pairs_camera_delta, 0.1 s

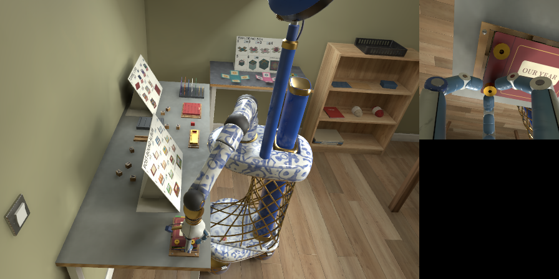R -68 409 1169, -6 81 59, 29 -55 78, 22, tips 0 -20 131, 17 9 132, -17 9 132. Base. Camera 1060, 7 -81 -59

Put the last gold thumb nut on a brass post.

position x=+0 y=+0 z=+0 rotation rx=+0.1 ry=-0.1 rz=-0.1 grip=+10 thumb thumb_x=+0 thumb_y=-4 thumb_z=+1 index index_x=+5 index_y=+3 index_z=+0 middle middle_x=-5 middle_y=+3 middle_z=+0 | base forward=+0 left=+0 turn_left=+0.0
